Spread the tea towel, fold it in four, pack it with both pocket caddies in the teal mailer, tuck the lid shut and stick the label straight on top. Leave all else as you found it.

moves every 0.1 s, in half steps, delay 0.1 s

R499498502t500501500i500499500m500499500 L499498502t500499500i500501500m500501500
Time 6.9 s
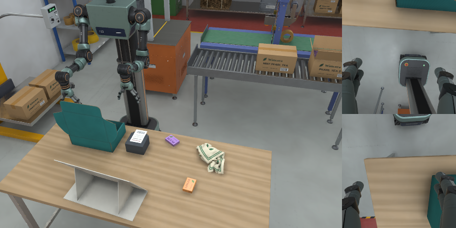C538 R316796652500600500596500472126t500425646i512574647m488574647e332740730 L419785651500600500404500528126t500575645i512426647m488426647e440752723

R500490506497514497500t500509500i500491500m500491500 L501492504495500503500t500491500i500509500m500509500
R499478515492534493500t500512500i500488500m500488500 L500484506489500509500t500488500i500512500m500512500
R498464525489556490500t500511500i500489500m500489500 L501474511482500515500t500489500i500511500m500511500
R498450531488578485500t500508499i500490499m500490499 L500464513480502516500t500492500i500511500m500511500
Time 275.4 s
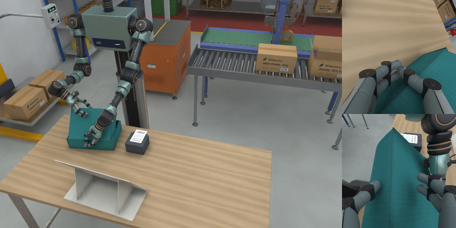C538 R359775607573567488489494401066t500457646i512540646m488540646e338746691 L360810568437576485434458562000t500504645i512496647m488496647e427734644

R501510503
R501512503497500501500
Rt500504500
R500504500498500499500
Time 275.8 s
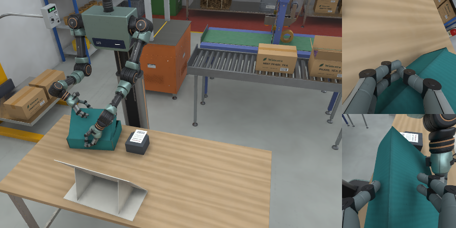C538 R359777608573567487489493401066t500457646i512540646m488540646e338747692 L360810568437576485434458562000t500504645i512496647m488496647e427734644

R500500500
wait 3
Rt500504499
hold
Rt500505500
hold
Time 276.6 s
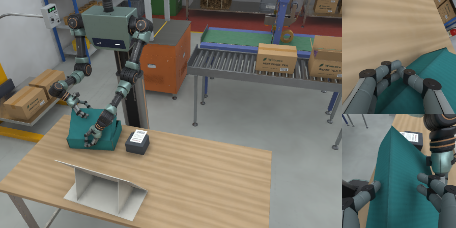C538 R359778608573567487489493401065t500458645i512540646m488540646e338747692 L360810568437576485434458562000t500504645i512496647m488496647e427734644

hold
hold
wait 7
R500508500
R502518501
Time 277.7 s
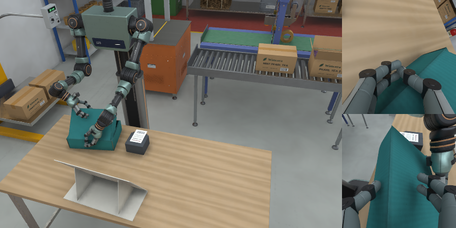C538 R359778608573567487489493401065t500459646i512540646m488540646e338747692 L360810568437576485434458562000t500504645i512496647m488496647e427734644

R501522503
R499522502
R499522502493502502500
R501520503489502502500
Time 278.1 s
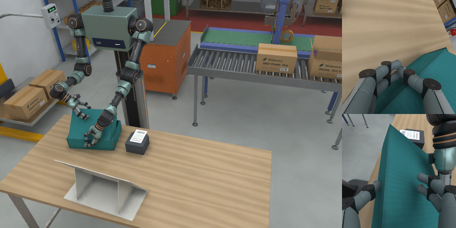C538 R359782609573567487489493401065t500458646i512540646m488540646e338747694 L360810569437576485434458562000t500504645i512496647m488496647e427734644

R501520503487500502500
R501522503485500501500
R500520500485500501500
R501520503484500503500
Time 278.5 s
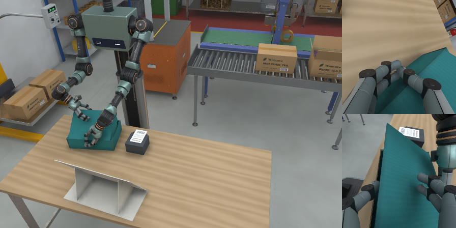C538 R360787610573566481489484402066t500457646i512540646m488540646e338748698 L360810569437577485434458563000t500504645i512496647m488496647e427734644

R501520504484502503500
R501522504482502502500t500507499
R501522504482500502500
R502522507480500502500
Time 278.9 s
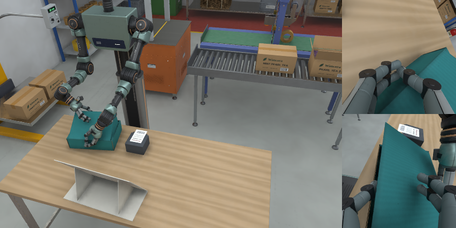C538 R360791611572565475489475404067t500457646i512540646m488540646e339749702 L360810569437576485434458563000t500504645i512496647m488496647e427734644

R502522507480500502500t500507500
R502522507480500502500
R501514503487502502500t500506500m500499500
hold
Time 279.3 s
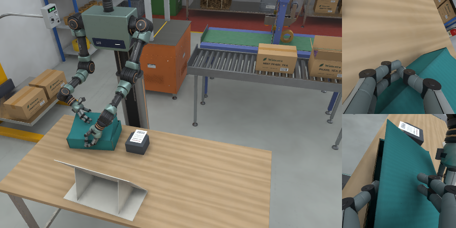C538 R360796613571562467490462408065t500459645i512540646m488542646e340750709 L360810569437577485434458563000t500504645i512496647m488496647e427734644

hold
Rt500505500m500498500
hold
hold
Rm500497500
hold
Rt500504500
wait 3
Rm500497501
hold
hold
Rm500497500
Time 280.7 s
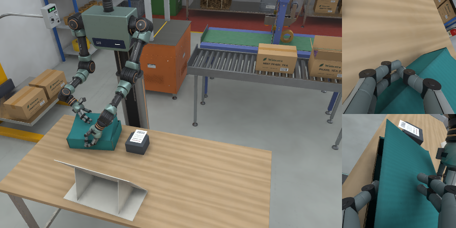C538 R360796613571562466490461408065t500458645i512540646m488541647e340750709 L360810569437576485434458563000t500504645i512496647m488496647e427734644

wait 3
R503500509507500498500
R504502520516500497500m500497499
R505502529522500499500
R505504529522500499500t500504500i500499500m500496499
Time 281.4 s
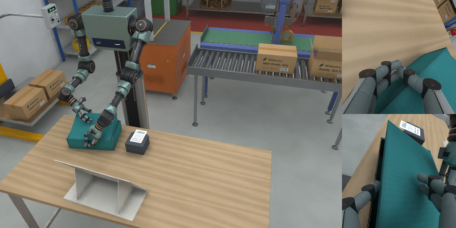C538 R360796615572563469489466407068t500458646i512540646m488547647e340750709 L360811568437577485434458562000t500504645i512496647m488496647e427734644

R505512523520500498500t500506500i500496500m500493500
R502518513516500497500t500506499i500495500 Lt500499500
R502522507513500498500t500505499
R502522507511500499500t500506499i500496500m500489500
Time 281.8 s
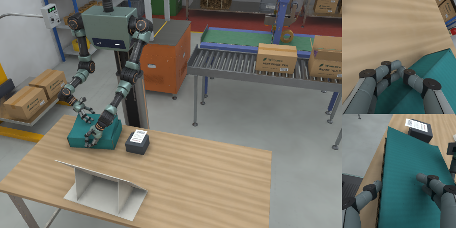C538 R361798619572565477489477403066t500461646i512538646m488550646e340750709 L360812570438577485434458563000t500505645i512496647m488496647e427735644

R503522505511500499500t500507499i500496499m500488500 Lt500500499
R503522505513500498500t500505500i500498500m500490501 Li500501499
Rt500503500i500501500m500491500 Li500502499
Lt500498500
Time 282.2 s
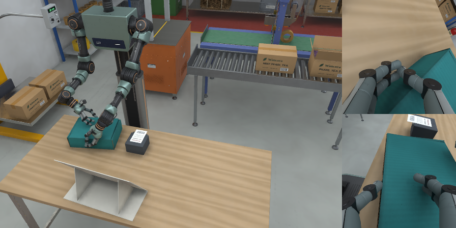C538 R361802619573566481489483402062t500463645i512534646m488550646e339750706 L360812570438577485434459563000t500505645i512496647m488496647e427735644

Rt500497500i500504500 Lt500498500m500503499
Ri500504500 Li500502499
Rt500497500i500504500 Lt500499499m500502499
hold
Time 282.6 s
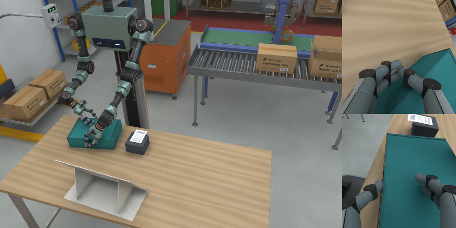C538 R361803619573566482489485402064t500462645i512537646m488549646e339750706 L360812570438577485434459563000t500505645i512496647m488496646e427735644

Rt500498500
Rm500493500
R501502504504502499500t500505500i500495500m500491500 L501494503t500498499m500502499
R501484504516518503500t500515498i500488499m500484500 L505472497504500501500
R501462503528536505500t500521496i500483498m500479499 L511446493510500501500t500498500
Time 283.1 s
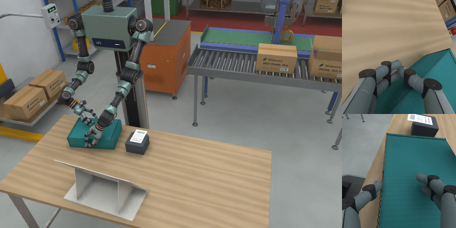C538 R361803619573566482488485402065t500461645i512538646m488548646e339750706 L360812570438577485434459563000t500505644i512496646m488496646e427735645

R497440497539554505500t500519495i500485497m500482498 L526422498513498498500
R487428494546568507500t500516496i500485497m500484498 L542412512516496497500
R485442495537558504500t500498503i500499502m500498501 L545432522511496498500t500499499
R490472499518530502500t500494505i500501503m500499502 L527466515
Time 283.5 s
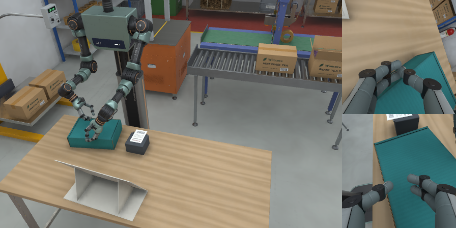C538 R359792618561575475453509412023t500483641i512521644m488526645e345750710 L365797570439578491433454558000t500505645i512496646m488496646e430738648

Rm500499502
Ri500500501m500497501 L497500501502500501500t500498499
R500500500m500496500
Rt500510497i500492498m500493498
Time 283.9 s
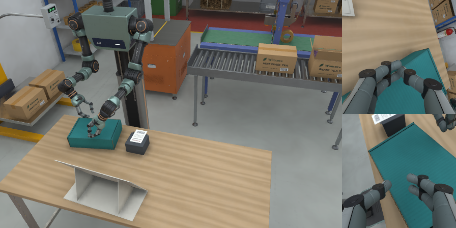C538 R357789618557578474442516420028t500478645i512522647m488524647e347750709 L368793571439579493432452556000t500505644i512496646m488496646e431739650

Rt500501500i500499500m500498500
R499494502502506501500t500499500i500501500 L508492507
R489484501509520499500 L523478518504498501500
R478470497517538499500 L542462533506494500500
